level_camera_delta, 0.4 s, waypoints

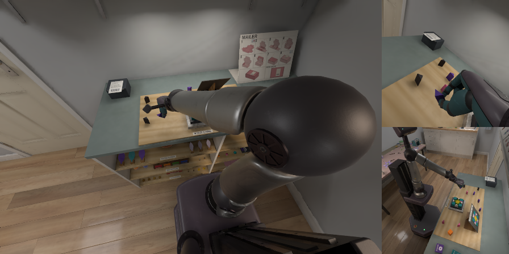R -141 493 434, -18 98 5, -44 -13 89, 0, tips 15 37 124, 16 55 126, 6 44 65, -10 42 57, -22 41 52. Base. Head -12 54. Camera 1418, 0 81 58, 100 0 0

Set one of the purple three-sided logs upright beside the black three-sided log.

R490515496481500527501t500506498i502493497m500500500r500500500l500500500 B500500500
